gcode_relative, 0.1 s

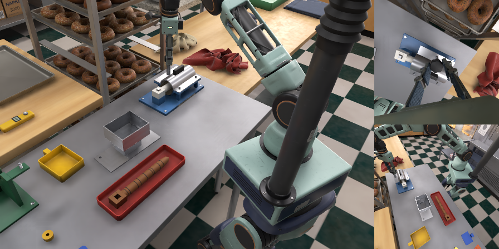R 665 31 143, 0 0 -100, 89 -45 0, 36. Base. Camera -368 606 822, 63 -41 -66, -52 -86 5

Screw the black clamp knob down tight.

G91 G1 X0.0 Y0.0 Z0.0 A-0.1 B0.5 C-12.2 S25.1
